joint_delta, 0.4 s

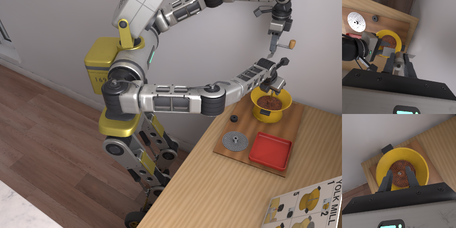R joints 90 1 -98 57 -86 51 2, 593 107 149, 32 44 -84, 81 -59 0, 36. L joints 114 19 -104 49 111 -100 10, 571 180 317, 0 0 -100, 33 95 0, 24. Torso joints 424. Base. Camera 369 -867 955, -16 69 -71, 98 17 -6

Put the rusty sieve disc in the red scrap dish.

R442486479469476450486500 L500501500501500500500476 B500500500
